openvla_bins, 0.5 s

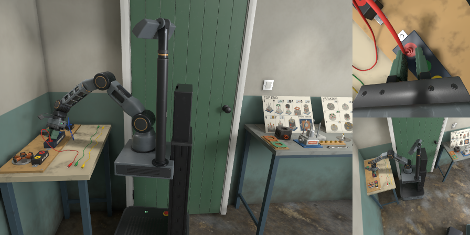R -739 112 1314, -24 96 -15, -91 -17 38, 19. Base. Camera 631, 5 -95 -32

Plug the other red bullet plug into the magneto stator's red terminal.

149 78 109 121 155 114 50 128 128 128
